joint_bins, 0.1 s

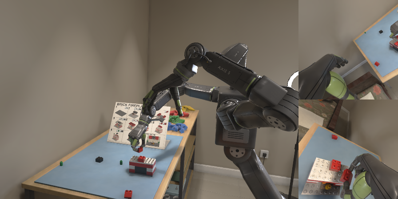R joints 98 17 -116 89 102 -30 -5, 487 50 919, 0 -1 -100, 33 95 -1, 16, tips 17 25 107, 17 67 107, 7 45 62, -10 43 56, -22 42 50. L joints 59 118 -19 123 115 -81 21, 277 403 1228, 0 0 -100, -100 0 0, 96, tips 15 12 123, 21 -106 124, 4 -106 125, -13 -107 122, -28 -104 102. Torso joints 439. Base. Camera 98 1179 1410, 28 -94 -18, -96 -29 3

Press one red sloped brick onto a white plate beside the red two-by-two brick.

121 124 138 118 137 118 104 3 128 128 128 128 128 128 128 128 128 128 128 128 128 128 128 128 128 128 128 128 128 128 255 128 128 128 128 128 128 128 128 128 128 128 128 128 128 128 128 128 128 128
